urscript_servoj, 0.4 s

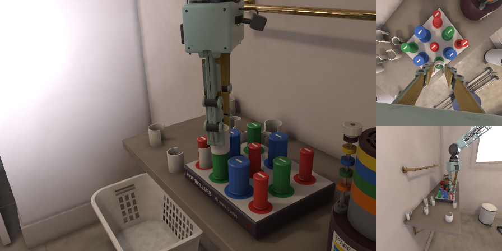R joints 14 56 67 0 57 35, 984 -242 155, 0 0 -100, -76 -65 0, 39. Torso joints 154. Camera 635 -748 439, 44 80 -41, 86 -51 -7
servoj([0.2493, 0.9767, 1.1631, 0.0044, 1.0014, 0.6162])
rq_move(198)
set_torso([0.154])

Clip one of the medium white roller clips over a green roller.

servoj([0.2490, 1.0107, 1.1787, 0.0052, 0.9505, 0.6162])
rq_move(212)
